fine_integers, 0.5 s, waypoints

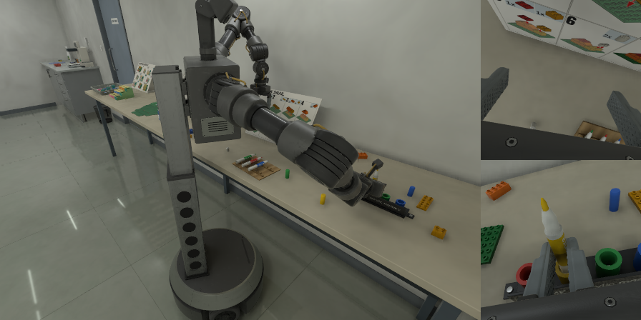R 589 -380 76, 79 47 -40, 51 -86 0, 14. L 350 299 198, -1 0 -100, 57 -82 0, 110. Base. Camera -55 -1015 606, 19 86 -48, 97 -22 -2
58885,-38014,7631,-23215,-6358,-15287,1421,35038,29878,19838,-29955,-9409,165,11000,0,0,0

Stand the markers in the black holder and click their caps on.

58900,-38039,7511,-23219,-6355,-15300,3421,35011,29880,19837,-29956,-9410,168,11000,13,0,-3
